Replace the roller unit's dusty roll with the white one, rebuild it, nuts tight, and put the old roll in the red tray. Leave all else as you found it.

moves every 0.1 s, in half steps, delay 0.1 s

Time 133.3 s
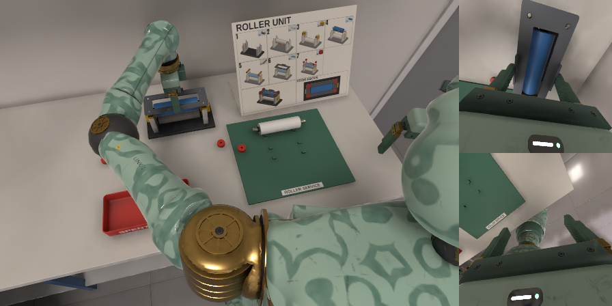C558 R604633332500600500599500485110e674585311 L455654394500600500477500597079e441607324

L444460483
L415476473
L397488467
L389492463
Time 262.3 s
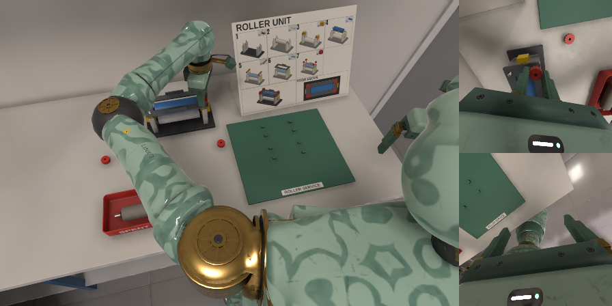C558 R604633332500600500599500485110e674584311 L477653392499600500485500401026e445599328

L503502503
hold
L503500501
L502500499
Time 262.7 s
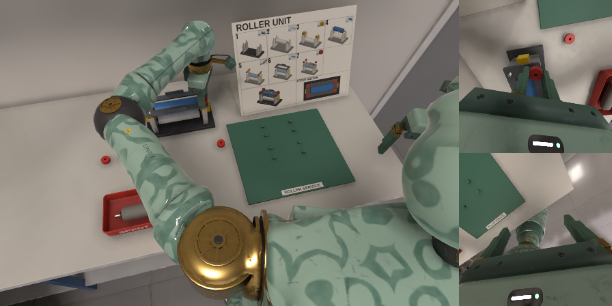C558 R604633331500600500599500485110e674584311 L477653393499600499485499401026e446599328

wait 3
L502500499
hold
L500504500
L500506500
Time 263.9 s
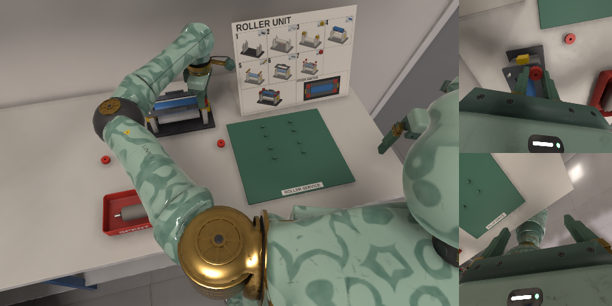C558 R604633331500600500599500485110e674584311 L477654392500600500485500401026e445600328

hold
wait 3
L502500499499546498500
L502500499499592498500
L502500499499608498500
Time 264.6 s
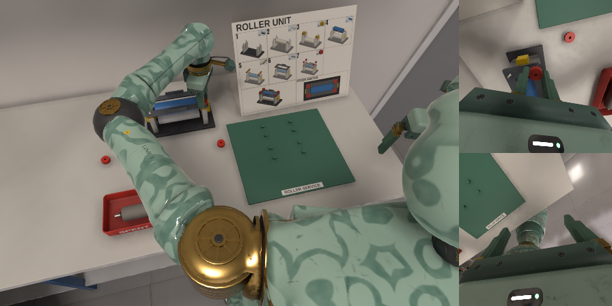C558 R604633332500600500599500485110e674584311 L477654393500600500462500408026e445601328

L502500499499608498500
L502500499499610498500
L501500497499610498500
L501500497499610498500
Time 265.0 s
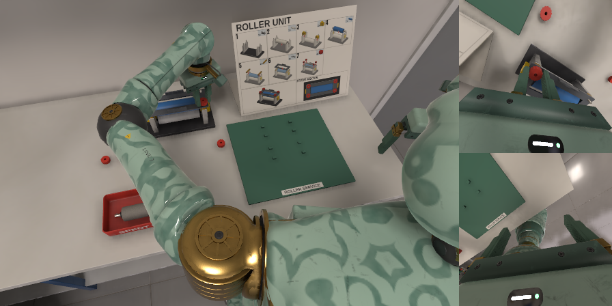C558 R604633332500600500599500485110e674584311 L477654393499600500411499455026e446604328

L501500497499610496500
L501500497499608496500
L501500497499608498500
L501500497499610498500
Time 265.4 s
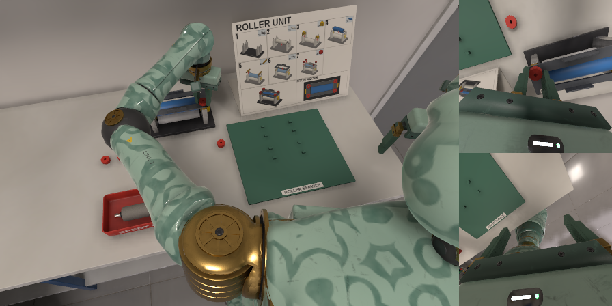C558 R604633332500600500599500485110e674584311 L477654393500600500407500536026e446607328

L501500497499610498500
L499500498497608499500
L499500498497608499500
L499500498499608498500
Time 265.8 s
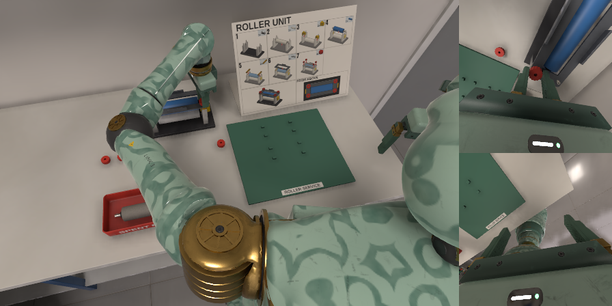C558 R604633332500600500599500485110e674584311 L477655393499600500463500593026e447611328

L500500500497608499500
L500500500497610499500e513524501
L500500500499610498500
L500500500499610498500
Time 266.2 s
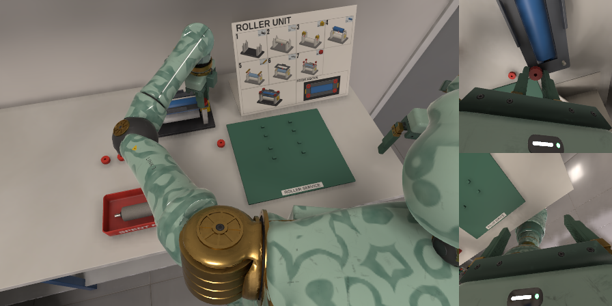C558 R604633331500600500599500485110e674584311 L477655392499600499543501590026e449615328

L500500500499610498500
L500500500499608498500
L501500502501610497500
L503500501501610497500
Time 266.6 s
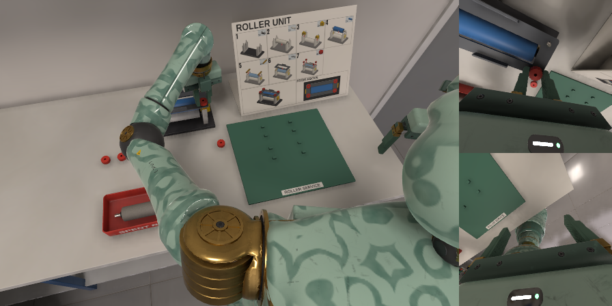C558 R604633331500600500599500485110e674584311 L477655392499600499595501530026e451619328

L503500501501610497500
L503500501501608497500e499502498
L503500501499610498500
L503500501499610496500
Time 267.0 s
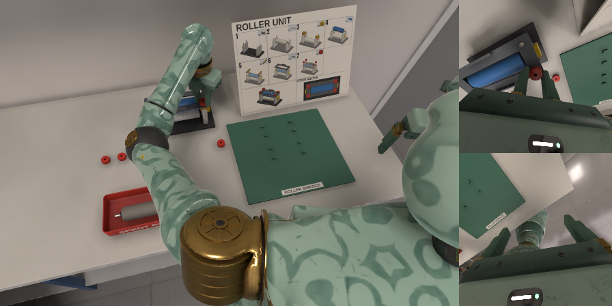C558 R604633331500600500599500485110e674584311 L476655392499600500587501450026e453621328

L503500501499602496500
L503500501499564498500
L504500500499522498500
hold
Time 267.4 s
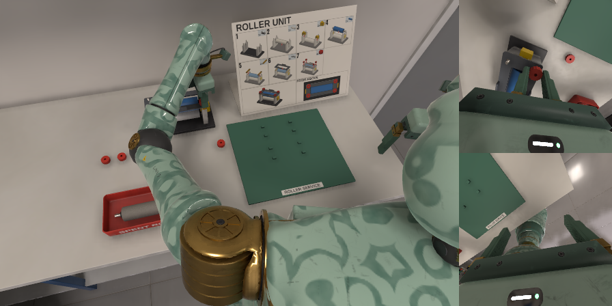C558 R604633331500600500599500485110e674584311 L476655392499600500535500406026e454624328

hold
L500500500500500500500
hold
hold
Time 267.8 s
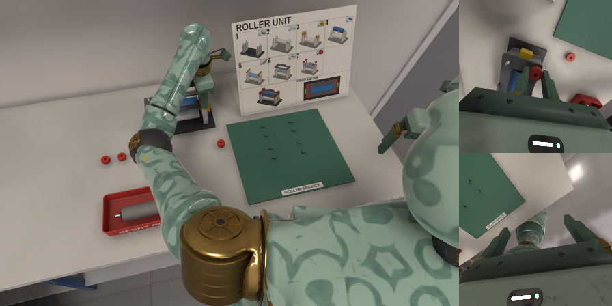C558 R604633331500600500599500485110e674584311 L476655392499600500533500406026e454624328

hold
L500500500500500500500
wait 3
L502500499500450500510
L502500499500400500509
L500500500501382502500
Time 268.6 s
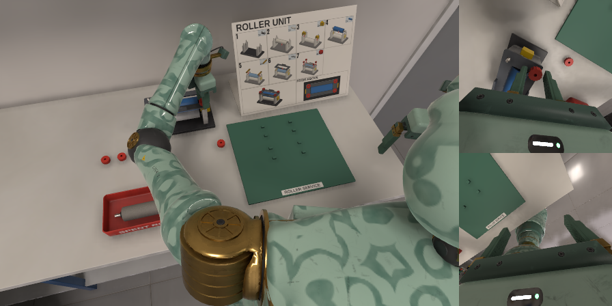C558 R604633332500600500599500485110e674584311 L477655392499600500556500417036e454623328

L499498498501384502500
L499498498501382502500
L499498498502384499500
L497498499503384501500e491486499
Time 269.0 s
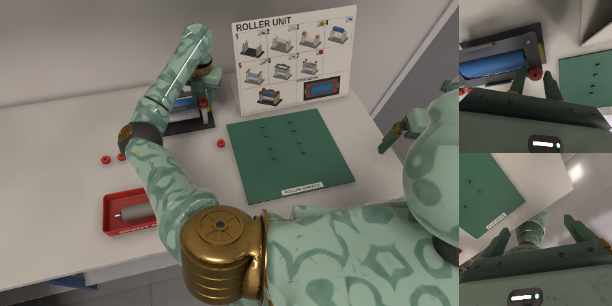C558 R604633332500600500599500485110e674584311 L477655392499600500600501491035e450618328

L500498500501384502500
L502500499500382500500
L499498498500384500500
L499498498501384502500
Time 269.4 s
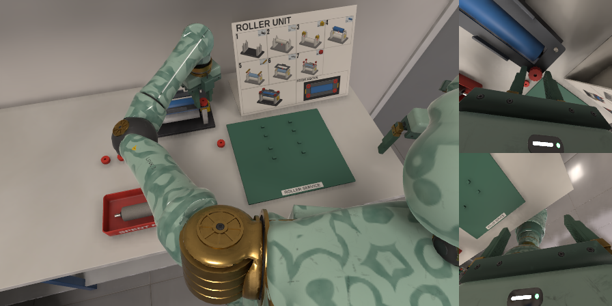C558 R604633332500600500599500485110e674584311 L477655392499600500570501571035e449614328

L500498500501384502500
L500498500500384500500
L499500498500384500500
L499498498501382502500
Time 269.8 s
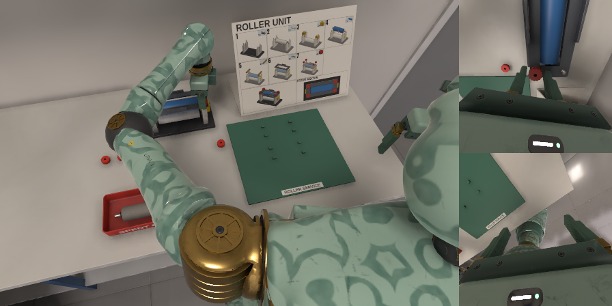C558 R604633332500600500599500485110e674584311 L477655392500600499480501598035e447609328

L499498498501382502500
L499498498500384500500
L500498500500382500500
L500498500500382500500
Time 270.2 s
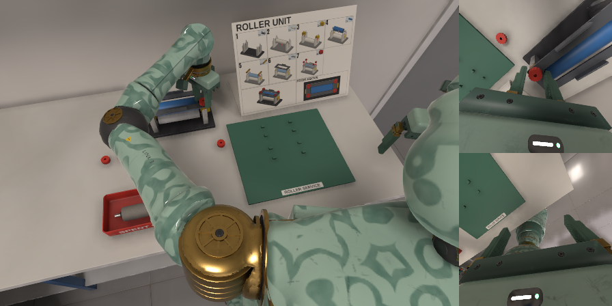C558 R604633332500600500599500485110e674584311 L477655392500600499418500557035e446606328

L499500498501382502500
L499500498501384502500
L502498499500386500500
L502498499500384500500
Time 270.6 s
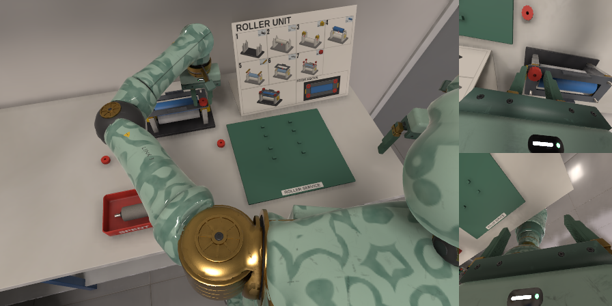C558 R604633332500600500599500485110e674584311 L477655392500600500404500472035e445602328

L500498500501390502500
L499498498501432502500
L499498498502478499500
hold
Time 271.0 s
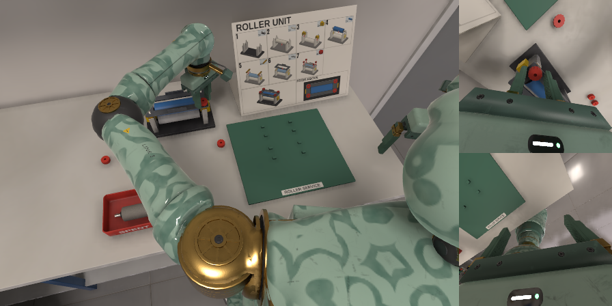C558 R604633332500600500599500485110e674584311 L477655392500600500439500420035e445599328

L500500500500500500500
hold
hold
L499498498499546498465
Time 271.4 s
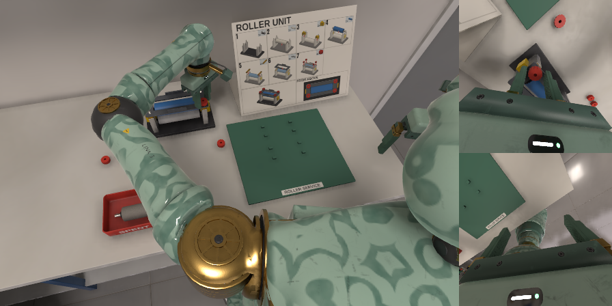C558 R604633332500600500599500485110e674584311 L477655392500600500440500420035e445599328

L501498497499590498500
L499500498500606500500
L499500498500606500500
L499500498499606498500
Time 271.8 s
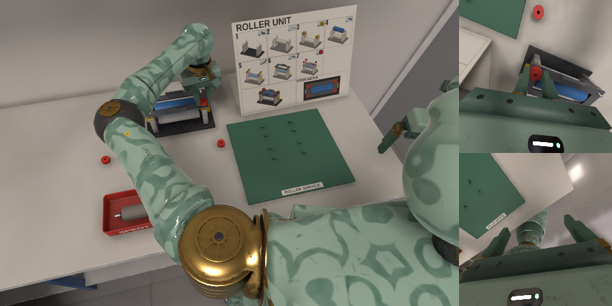C558 R604633332500600500599500485110e674584311 L477655393500600500404500471024e445601328

L499500498499608498500
L499500498499606498500
L499500498499606498500
L499500496499606498500
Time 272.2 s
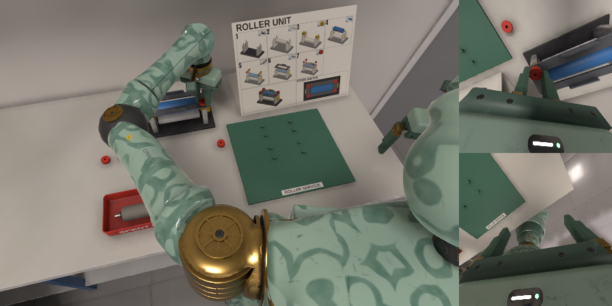C558 R604633332500600500599500485110e674584311 L477655393500600500413500549024e446605328

L497500497499606498500
L497500499497608499500
L497500499497606499500
L497500499497606499500
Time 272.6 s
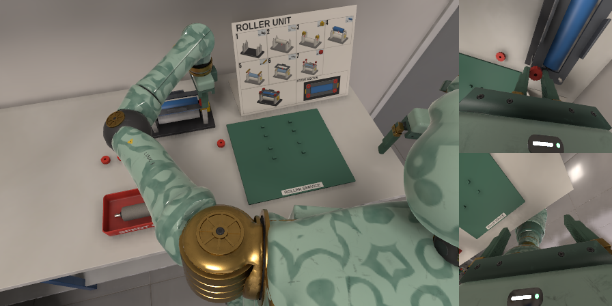C558 R604633331500600500599500485110e674584311 L477655392499600500475500597024e447608328

L497500499497606499500
L497500499499608498500
L497500499499606498500
L498500501499606498500
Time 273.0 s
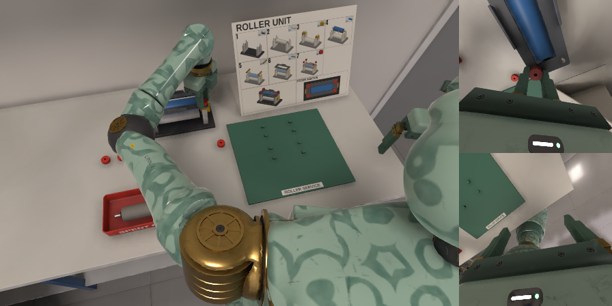C558 R604633332500600500599500485110e674584311 L477655392499600500552501585024e447612328

L498500501499606498500
L498500501500606500500
L498500501500606500500
L498500501499604498500e513524501
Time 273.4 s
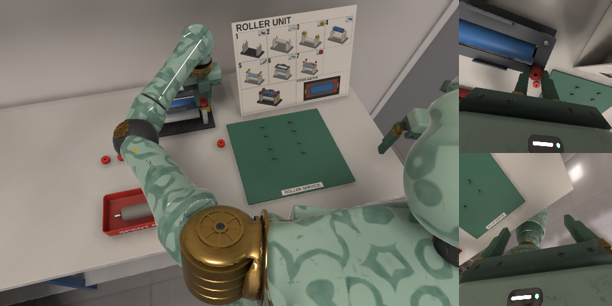C558 R604633331500600500599500485110e674584311 L477655392499600500598501522024e449615327

L501500502499606498500
L501500502499606498500
L501500502501606497500
L501500502501606497500
